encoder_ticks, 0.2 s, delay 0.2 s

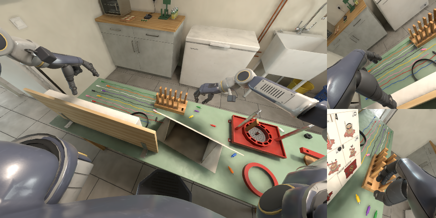R joints 46 87 -100 76 126 -52 -59, 543 -138 981, 3 9 -100, 27 96 10, 20, tips 15 29 125, 23 64 126, 6 64 125, -10 40 66, -21 39 60. L joints 89 84 -52 107 91 -91 6, 402 380 1172, 0 0 -100, -98 18 0, 96, tips 15 12 123, 23 -106 124, 6 -106 125, -10 -40 66, -21 -39 60. Torso joints 618. Base. Camera 105 12 1470, 58 9 -81, 15 -99 0
2571,3043,914,2918,3479,1456,1375,20,15,29,125,23,64,126,6,64,125,-10,40,66,-21,39,60,3057,3007,1459,3263,3086,1007,2120,96,15,12,123,23,-106,124,6,-106,125,-10,-40,66,-21,-39,60,618,0,0,2048

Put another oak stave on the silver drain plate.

2368,3046,878,2845,3408,1576,1465,20,15,29,125,24,65,126,6,64,125,-10,40,65,-21,39,60,3056,3015,1465,3257,3092,1003,2121,96,15,12,123,23,-106,124,6,-106,125,-10,-40,66,-21,-39,60,614,0,0,2048
